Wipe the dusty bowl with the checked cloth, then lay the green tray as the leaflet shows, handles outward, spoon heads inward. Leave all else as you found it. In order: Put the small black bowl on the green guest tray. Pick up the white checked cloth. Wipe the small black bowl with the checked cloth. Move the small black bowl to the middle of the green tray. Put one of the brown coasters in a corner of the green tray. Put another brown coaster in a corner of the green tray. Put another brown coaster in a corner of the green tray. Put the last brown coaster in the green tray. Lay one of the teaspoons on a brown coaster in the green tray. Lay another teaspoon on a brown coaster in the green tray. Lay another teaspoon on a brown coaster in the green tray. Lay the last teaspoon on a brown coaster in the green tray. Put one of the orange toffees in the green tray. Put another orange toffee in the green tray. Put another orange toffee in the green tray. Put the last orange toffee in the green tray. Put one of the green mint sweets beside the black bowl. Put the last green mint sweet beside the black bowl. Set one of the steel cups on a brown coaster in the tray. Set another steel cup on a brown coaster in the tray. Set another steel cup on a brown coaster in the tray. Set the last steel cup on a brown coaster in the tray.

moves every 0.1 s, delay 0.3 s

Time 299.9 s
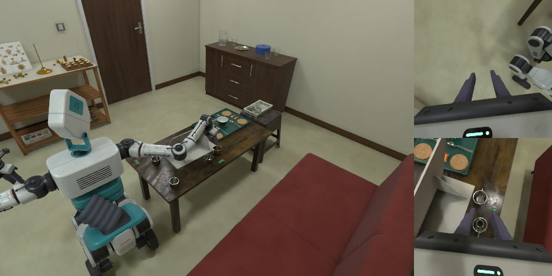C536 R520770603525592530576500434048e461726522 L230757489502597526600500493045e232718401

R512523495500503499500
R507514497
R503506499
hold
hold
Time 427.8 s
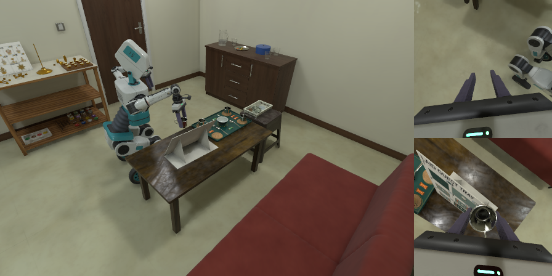C536 R460728612517598495475499403066e382689596 L360756825526597495480500402045e273718835

R500535551502483501500
R505543547502486501500
R507547544501487500500
R507549542501487500500
R507550541501487500500
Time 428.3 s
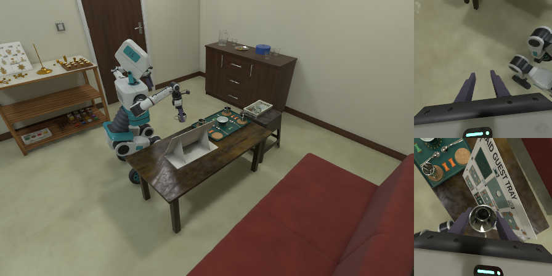C536 R458740642517599501513499401066e392694595 L360756825525597495480500402045e273718835

R507549540501487500500
R506546538501488500500
R505540532501490499500
R504532526501491499500
R502521518501494500500
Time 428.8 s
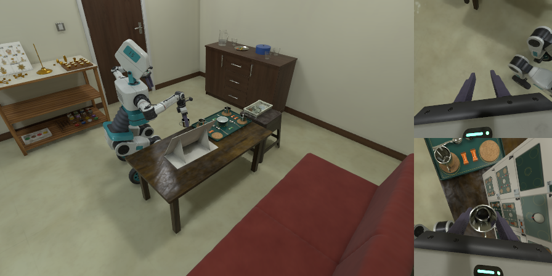C536 R462767665515599506537500407066e412705599 L360756825526597495480500402045e273718835

R501513510500497500500
R501506504
hold
hold
B501500500
